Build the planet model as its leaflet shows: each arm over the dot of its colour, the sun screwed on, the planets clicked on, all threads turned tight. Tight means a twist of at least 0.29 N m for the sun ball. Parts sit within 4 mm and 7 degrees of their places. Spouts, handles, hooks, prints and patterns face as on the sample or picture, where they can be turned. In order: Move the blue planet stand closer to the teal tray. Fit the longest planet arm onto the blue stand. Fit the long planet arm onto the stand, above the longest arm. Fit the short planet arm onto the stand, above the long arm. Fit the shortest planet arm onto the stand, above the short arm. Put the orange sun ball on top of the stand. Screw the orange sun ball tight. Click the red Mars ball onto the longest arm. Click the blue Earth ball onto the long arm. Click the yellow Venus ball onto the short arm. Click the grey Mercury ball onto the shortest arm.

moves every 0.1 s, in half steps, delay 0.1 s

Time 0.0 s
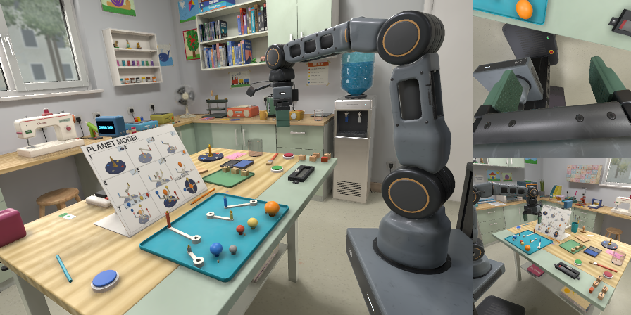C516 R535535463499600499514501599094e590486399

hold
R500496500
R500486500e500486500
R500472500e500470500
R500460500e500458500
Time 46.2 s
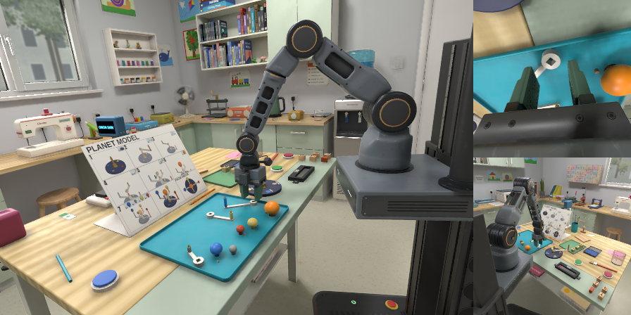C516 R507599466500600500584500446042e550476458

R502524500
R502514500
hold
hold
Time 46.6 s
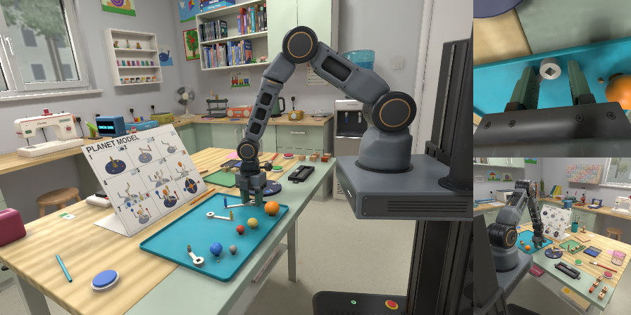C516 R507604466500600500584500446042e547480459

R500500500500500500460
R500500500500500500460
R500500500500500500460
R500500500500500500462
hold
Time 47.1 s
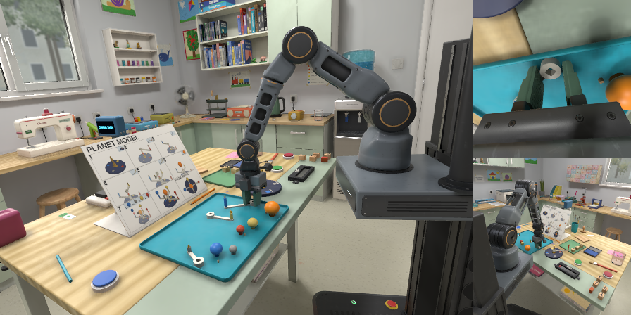C516 R507604466500600500584500446026e547480459

hold
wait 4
R501480506500492500500
R505460514500480500500
R512452527500464500500
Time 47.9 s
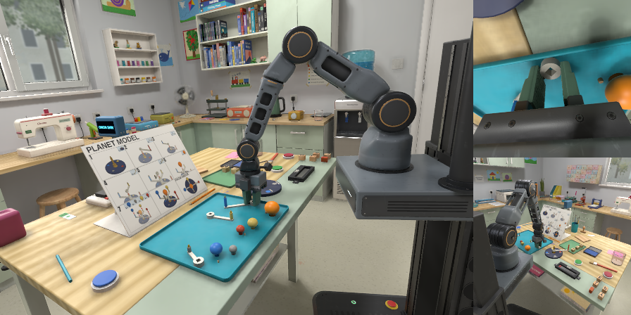C516 R507602466500600500585500448025e548479459

R515458537500448500500
R516464544500438500500
R518466546500436500500
R520468546500434498500
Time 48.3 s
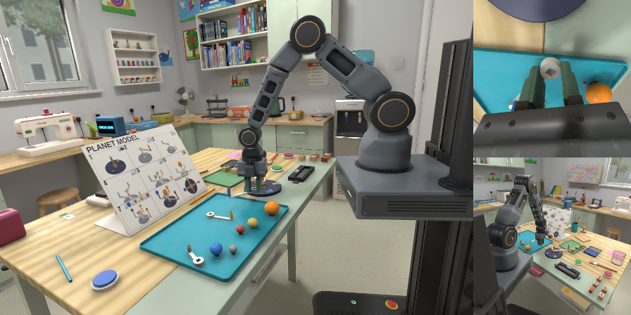C516 R510592474500600499599500485025e556472463

R520470546500434500500
R518472546500434500500
R518474546500432500500
R518476546502432500500
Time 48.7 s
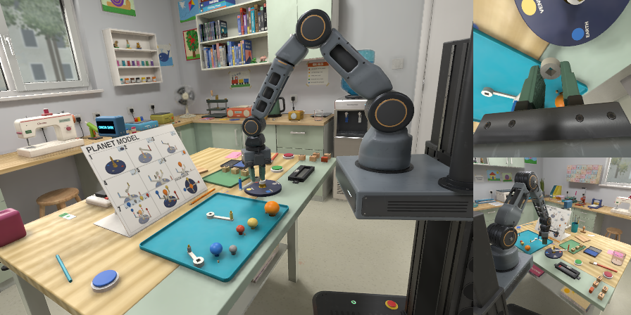C516 R514586484500600499595500532025e562468467

R520478546500434500500
R518480546500434500500
R518482546500434500500
R516486544502438500500
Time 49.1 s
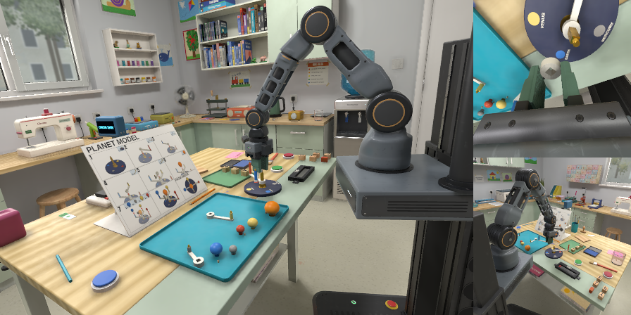C516 R518582492500600499573501568025e565466469

R515490537502446500500
R511496529500458498500
R508502519500472498500
R505506511500486500500
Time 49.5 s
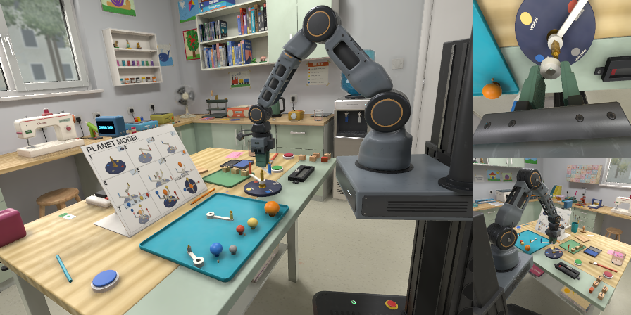C516 R521580500500600499541501591025e568466472

R502506504500494500500
hold
hold
hold
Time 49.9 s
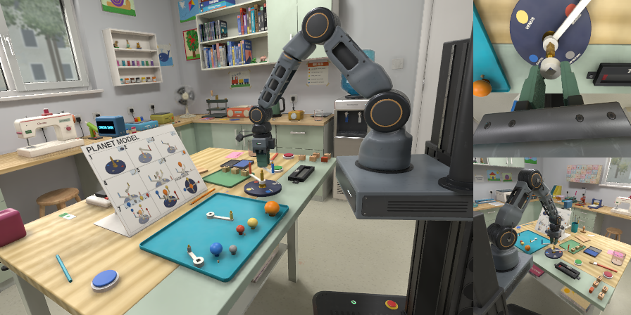C516 R521581502500600499535500594025e567466473

R500506498
R500514498
R500520498
R500522500
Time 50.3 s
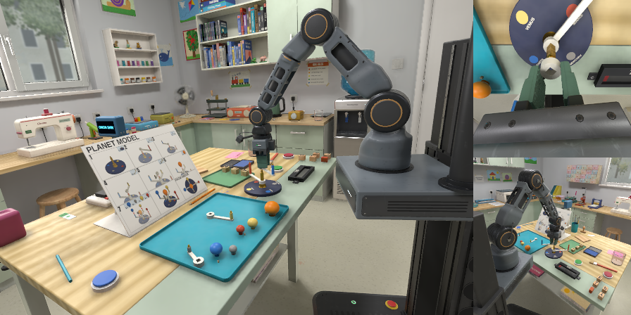C516 R521583501500600499535500594025e567467474

R500524500
R500524500
R500528500500500502500
R500530500
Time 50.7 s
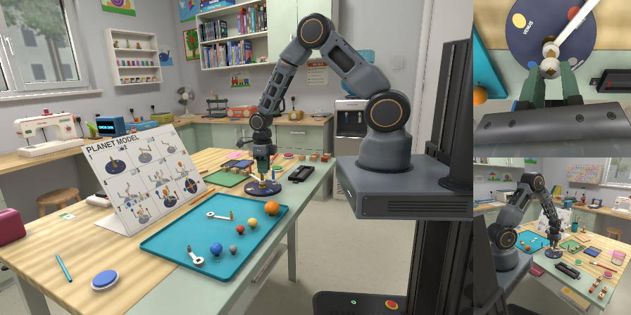C516 R521588501500600499535500594025e564469475

R500532500
R500530500
R500524500
R500514500
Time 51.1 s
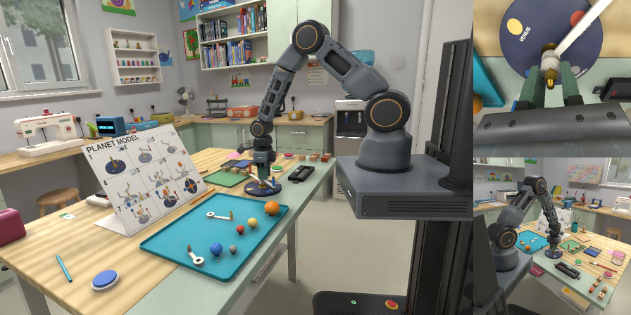C516 R521594501500600499535501594025e561473477

hold
hold
R500502500500500500513
hold
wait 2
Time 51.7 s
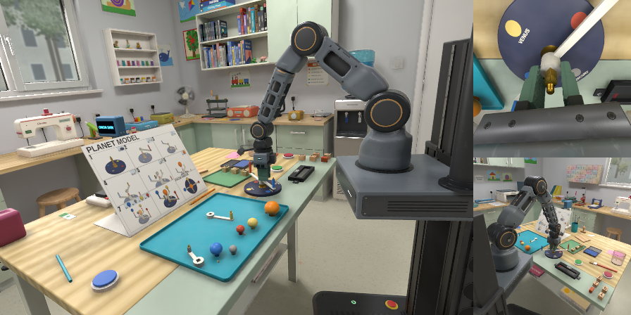C516 R521595501500600500535501594025e560474478

hold
hold
R500486500
R500464500
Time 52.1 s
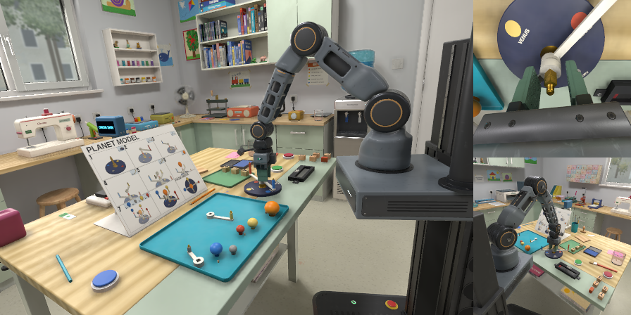C516 R521595501500600499535501594038e560474478

R485446487500500500505
R463438463
R439450438500502498500
R423472423500504500500
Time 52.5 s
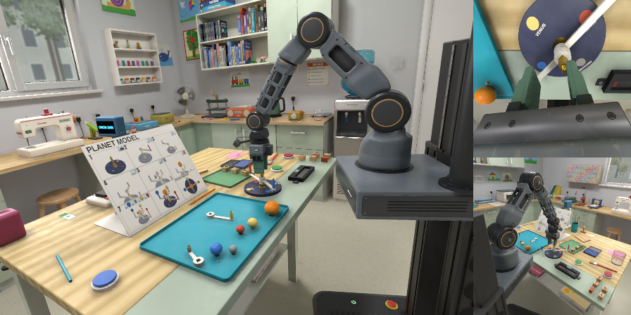C516 R516584496500600500535501594042e563469473

R415492414500504500500
R416506412500504500500
R416514412
R416522412498504500500
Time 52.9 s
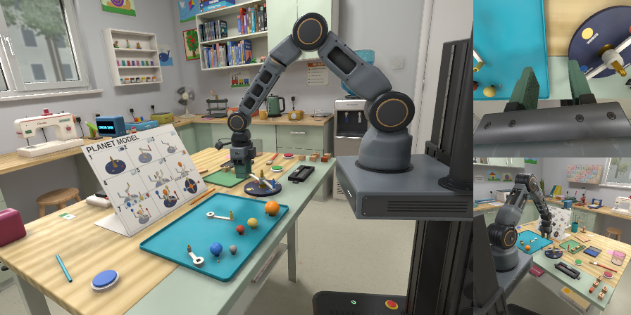C516 R497583476500600500538500592043e554473462

R415528414
R417534416500504502500
R421538421
R430542429500502502500
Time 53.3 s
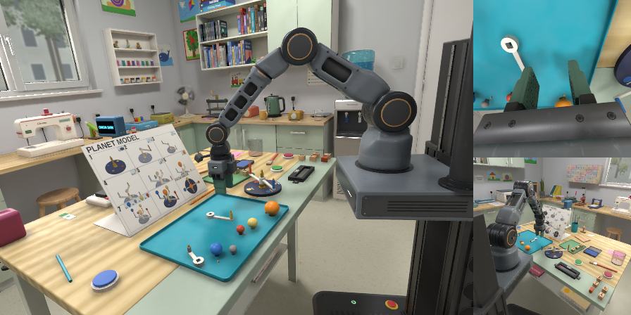C516 R480590458500600500540500591043e543484453

R447542447498502500500
R465536467
R482528482
R493516493
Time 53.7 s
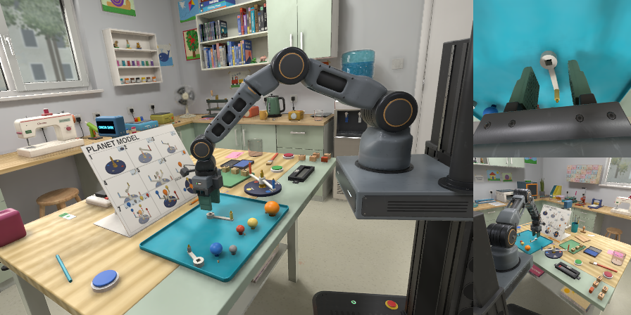C516 R472596450501600499541500591043e538493450

hold
R500502500
hold
hold
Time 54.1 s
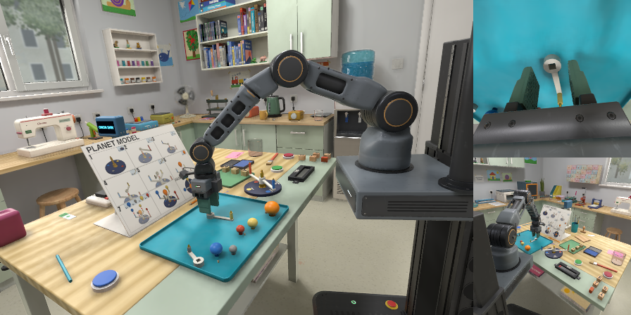C516 R472598450500600499541501591043e537495449

hold
R500512502
R500524502
R500530500
R500526500
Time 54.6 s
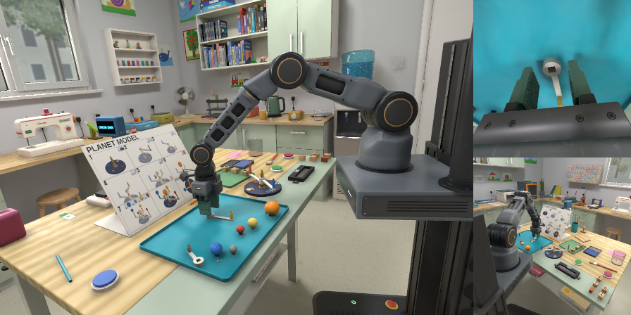C516 R472601450501600499541501591043e536498449

hold
R500506500
hold
R500500500500500500460
